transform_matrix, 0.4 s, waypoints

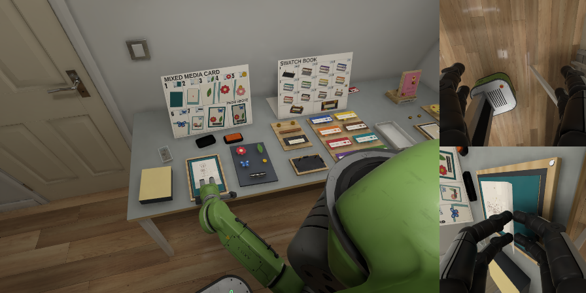R 471 -168 844, 72 -20 -66, -64 17 -75, 0, tips 18 -7 146, 18 6 146, -18 8 146, -18 -7 147. L 363 511 986, 8 3 -100, 93 -37 6, 126, tips 18 74 147, 18 -74 147, -18 -74 147, -18 74 147. Base. Head -27 51. Camera 99 -33 1583, 56 -29 -78, -45 -89 0
right matrix: -0.261 -0.639 0.723 0.471 -0.965 0.168 -0.200 -0.168 0.006 -0.751 -0.661 0.844; gripper: 0.000; thumb: 0.018 -0.007 0.146; index: 0.018 0.006 0.146; middle: -0.018 0.008 0.146; ring: -0.018 -0.007 0.147
left matrix: 0.368 0.926 0.080 0.363 0.928 -0.372 0.034 0.511 0.061 0.062 -0.996 0.986; gripper: 0.126; thumb: 0.018 0.074 0.147; index: 0.018 -0.074 0.147; middle: -0.018 -0.074 0.147; ring: -0.018 0.074 0.147
base: 0.000 0.000 0.000
head: -0.470 0.890

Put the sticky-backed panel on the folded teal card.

right matrix: -0.262 -0.753 0.604 0.476 -0.965 0.199 -0.170 -0.169 0.008 -0.628 -0.779 0.842; gripper: 0.013; thumb: 0.018 -0.017 0.146; index: 0.018 0.018 0.146; middle: -0.018 0.017 0.146; ring: -0.018 -0.017 0.147
left matrix: 0.368 0.926 0.081 0.363 0.928 -0.372 0.035 0.511 0.062 0.062 -0.996 0.985
base: 0.001 0.000 0.000
